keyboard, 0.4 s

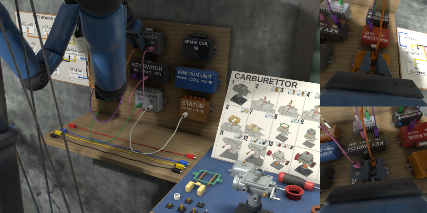R -78 323 1510, 30 77 56, -88 0 47, 21. L -236 323 1593, 30 77 56, -88 -1 47, 21. Base. Camera 677, 1 36 93, 100 -2 0

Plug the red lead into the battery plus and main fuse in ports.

R> a11 r10 s22 L> a13 r10 s21
